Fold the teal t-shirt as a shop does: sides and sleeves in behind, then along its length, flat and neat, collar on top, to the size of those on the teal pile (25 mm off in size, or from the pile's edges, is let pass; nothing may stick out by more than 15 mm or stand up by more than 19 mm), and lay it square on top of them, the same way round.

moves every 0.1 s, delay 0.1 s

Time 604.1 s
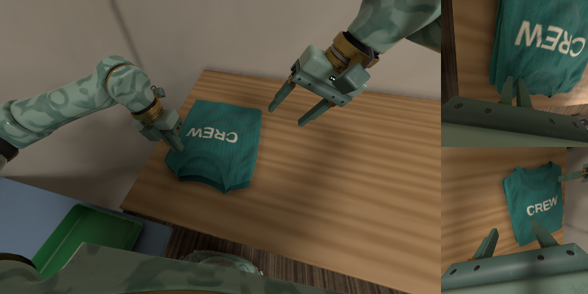C554 R538563316468594509409466524071e613530274 L468598317529595492592470476010e386558293 E509554

L500506500
hold
hold
hold
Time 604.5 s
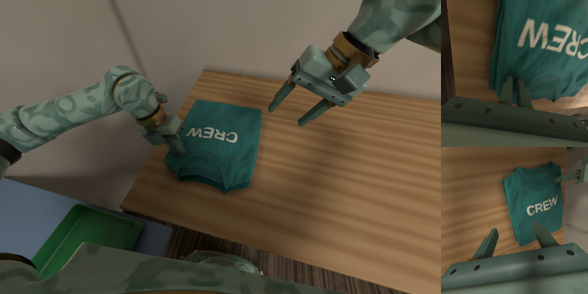C554 R538563316468594509409466524071e613530274 L468601317529596492592470476010e386559292 E509554

L499500500
L498500500
L497499500
L497499500
L497500501
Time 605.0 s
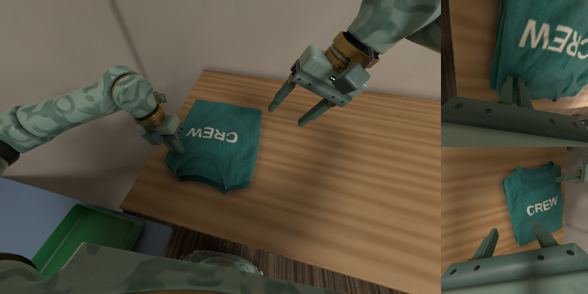C554 R538563316468594509409466524071e613530274 L467601317529596492592470476009e386559292 E509554

L497500501
L497499500
L497499500
hold
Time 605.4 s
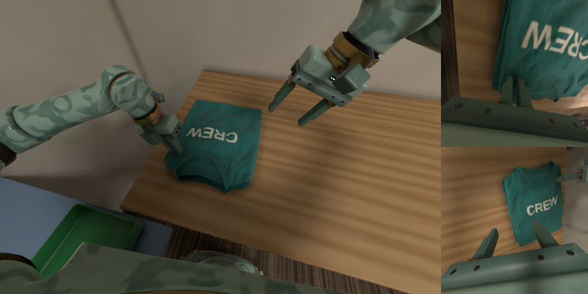C554 R538563316468594509409466524071e613530274 L466601317529596492592470476009e385559291 E509554

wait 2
L499500499
L498500499
L497501500
L497501500
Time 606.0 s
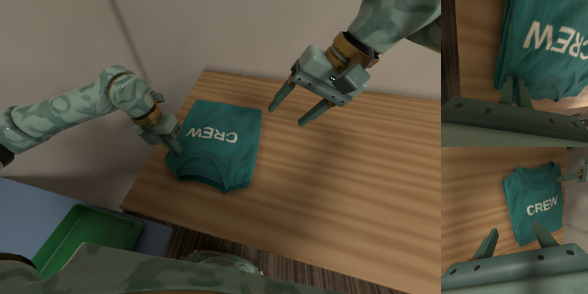C554 R538563316468594509409466524071e613530274 L465601318529596492592470476009e384559291 E509554

L497501500
L496500500
L496500500
hold
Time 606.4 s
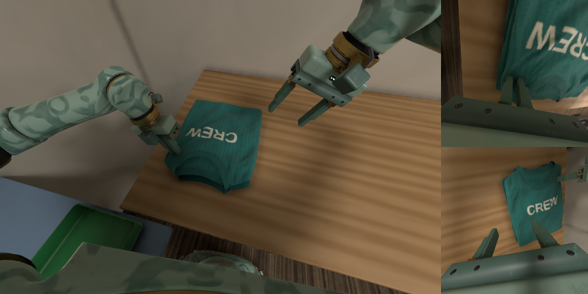C554 R538563316468594509409466524071e613530274 L464602318529596492592470476009e383558290 E509554

L499500500
hold
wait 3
L500495499
L500489499
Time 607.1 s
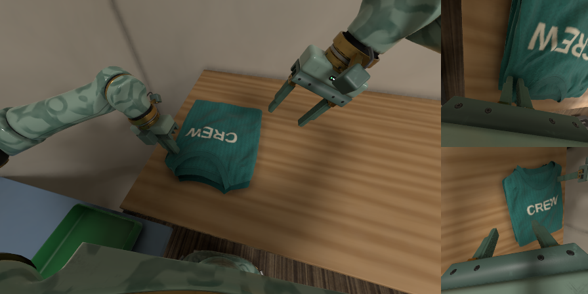C554 R538563316468594509409466524071e613530274 L463602318529596492592470476009e383558290 E509554

L499483500500499500500
L498478501500499500505
L497475502
L497474503500500500511
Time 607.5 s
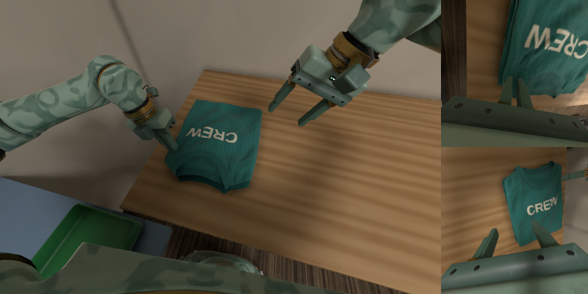C554 R538563316468594509409466524071e613530274 L462595318529596493593470477015e383555290 E509554

L497474505
L497475508500500500510
L498476511
L498476514500500500511
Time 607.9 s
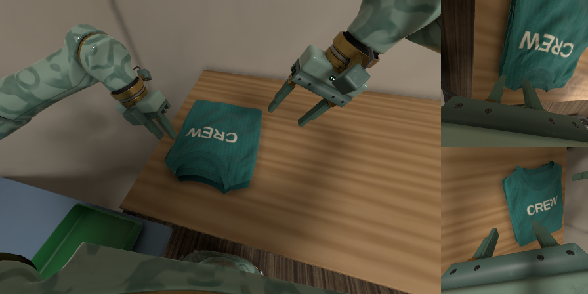C554 R538563316468594509409466524071e613530274 L461585321529596493593470477036e383551292 E509554

L498477516
L498478519500500500510
L498478522
L498480523501500500509
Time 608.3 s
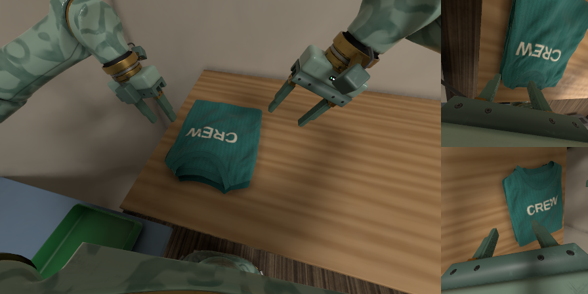C554 R538563316468594509409467524071e613530274 L460575328529596493593470477057e386545296 E509554

L498482524
L498484523500500501504
L499488518
L499492513
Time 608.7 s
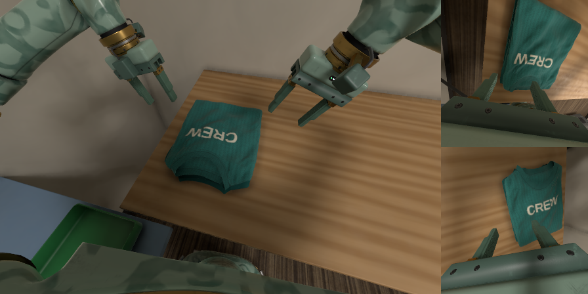C554 R538563316468594509409467524071e613530274 L459567338528596493593471477070e391540300 E509554

L499496506
hold
hold
hold
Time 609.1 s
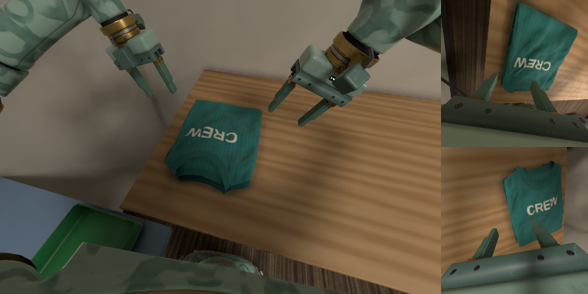C554 R538563316468594509409467524071e613530274 L459565342528596493593471477070e392538302 E509554

R501497498500500500503 L499497497500500500504
R502495495500500500511 L497494494500500500512
R503491491 L495489491
R504489489500500500508 L494486488501501500508
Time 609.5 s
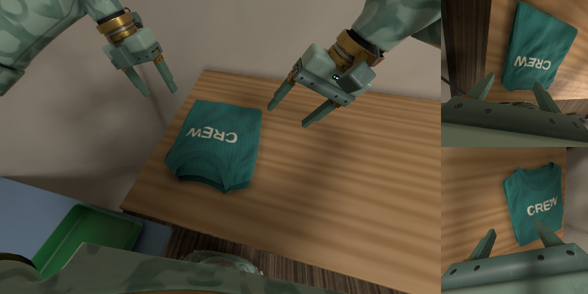C554 R538561315468594508409466524082e614530273 L458564340528596493593471477082e392537301 E509554

R504487489 L493486487
R504488489500500500508 L493486486500500500508
R504488489 L493486487
R505488488500500500508 L493486486500500500508
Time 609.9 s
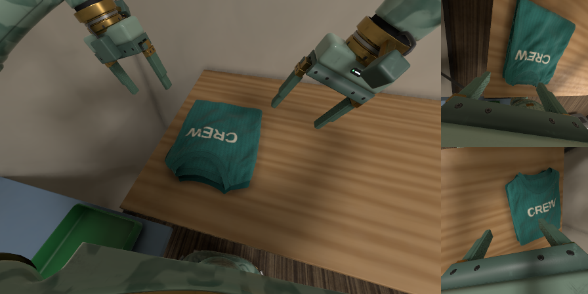C554 R540556311467594509409466524098e616528271 L455557335528596494593471476098e388535298 E509554

R505487488 L493486486
R504488489499500500504 L493486487500501500504
R503491491 L495488490
R502494494 L497492493
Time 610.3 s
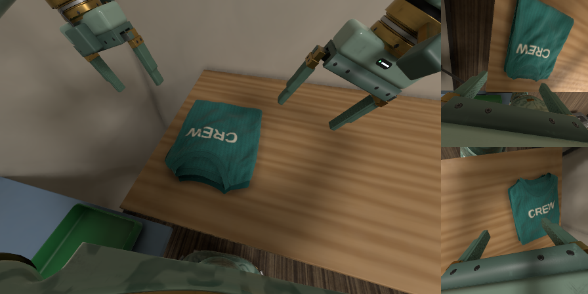C554 R542551306467594508409466524110e618525268 L452552330528596494593471475110e385532296 E509554

R501496496 L498496496
hold
hold
R500500500
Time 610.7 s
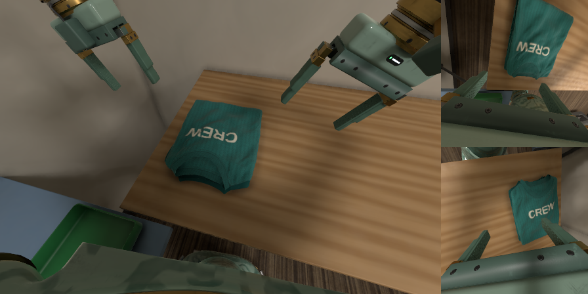C554 R542550305467594508409466524110e618524267 L452550328528596493593471475110e385531295 E509554

hold
hold
hold
hold
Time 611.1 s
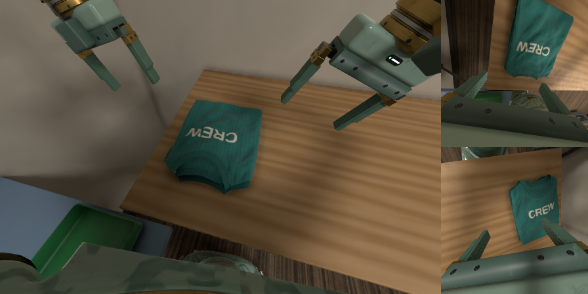C554 R542550305467594508409466524110e618524267 L452550329528596493593471475110e385531295 E509554

hold
hold
hold
hold
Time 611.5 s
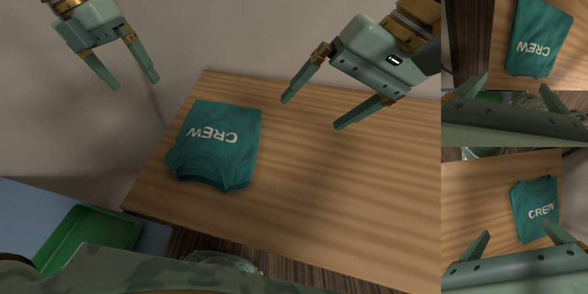C554 R542550305467594508409466524110e618524267 L452550329528596493593471475110e385531295 E509554

done
